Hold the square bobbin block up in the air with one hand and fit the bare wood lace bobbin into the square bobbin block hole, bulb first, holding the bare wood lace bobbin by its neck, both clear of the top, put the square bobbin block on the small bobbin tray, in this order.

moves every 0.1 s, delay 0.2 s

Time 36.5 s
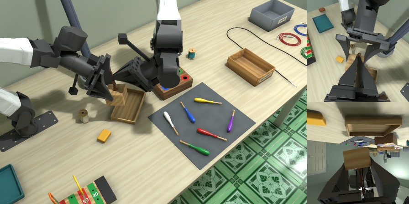C550 R472657390587544479515517597059 L468641393421560491502518598003

hold
L505515497501499497519
hold
hold
hold
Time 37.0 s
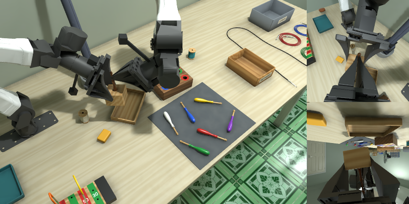C550 R472657390587544479515517597059 L468642393421560491502518598022

L506511500501500497500
R504490502503501494500 L516502508500504496500
R506490505506502494500 L530494514500508496511
R514492513512503494500 L549493511501506495500
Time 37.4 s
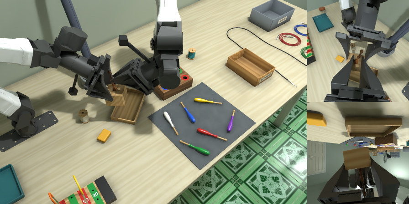C550 R472657390587544479515517597059 L469642392421561490502518598022

R524497521519505495500 L562494502500503496511
R532507525521508498500 L560499498501501497500
R538515527521509501500 L550506498503500498500
R535515523518509500500 L531507501
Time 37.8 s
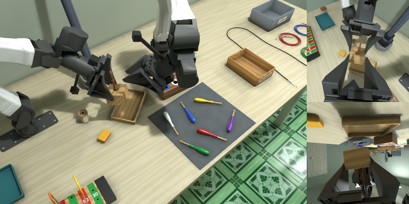C550 R474660392586546479518511598059 L484640392423563489502519598044

R529512517515508499500
R521504512
R516496509
hold
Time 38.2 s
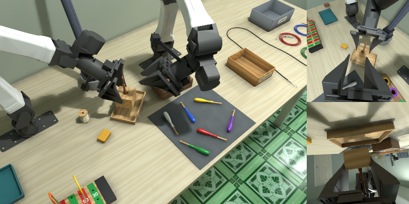C550 R480668396581554478524503597059 L491642392423563491502517599044

hold
R511496502505504493500 L502501500500501498500
R509506497503506493500
R507513497502506493500
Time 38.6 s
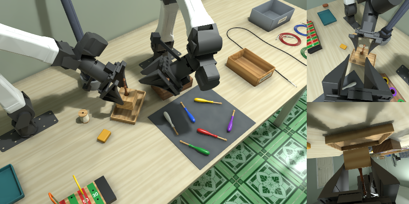C550 R480668396581554478526501597059 L491642392423563491503517599044

R503520496
R500520496
R502514498500504496500
R505507499
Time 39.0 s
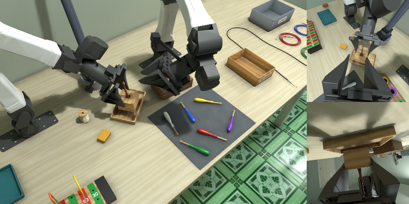C550 R480674395581553476528501596059 L491642392423563491503517599044

R506504500
R504506499501502496500
R502508498501502497516
R501506498500502498500
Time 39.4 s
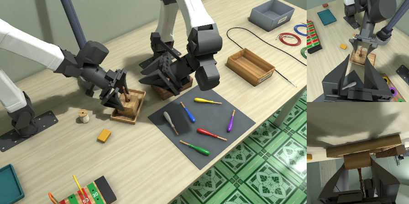C550 R481676395582552475529500596059 L491642392423563491503517599044

hold
R500504498
hold
hold
